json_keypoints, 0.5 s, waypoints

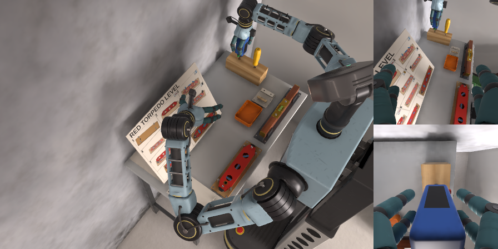R 556 -398 965, 0 0 -100, 0 -100 0, 59, tips 19 -38 131, 19 38 131, -19 38 131, -19 -38 131. L 435 82 1181, 17 -76 -63, -96 -28 9, 112, tips 19 66 131, 19 -66 131, -19 -66 131, -19 66 131. Base. Camera 65 588 2204, 31 -36 -88, -79 -61 -3
{"right": {"points": [556.1, -398.6, 1085.0, 556.0, -358.3, 965.2, 556.0, -437.6, 964.8], "thumb": [18.6, -37.6, 131.0], "index": [18.6, 37.9, 131.3], "middle": [-18.6, 37.7, 131.1], "ring": [-18.6, -38.0, 131.0]}, "left": {"points": [415.0, 172.8, 1256.6, 372.0, 63.4, 1186.6, 497.8, 100.4, 1175.2], "thumb": [18.6, 66.1, 131.0], "index": [18.6, -66.2, 131.0], "middle": [-18.6, -66.2, 131.0], "ring": [-18.6, 66.2, 131.0]}, "base": [0.0, 0.0, 0.000]}

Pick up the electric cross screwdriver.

{"right": {"points": [556.0, -399.5, 1084.1, 556.0, -367.2, 964.3, 556.0, -430.6, 964.0], "thumb": [18.6, -28.7, 131.0], "index": [18.6, 29.5, 131.3], "middle": [-18.6, 29.4, 131.1], "ring": [-18.6, -29.6, 131.0]}}
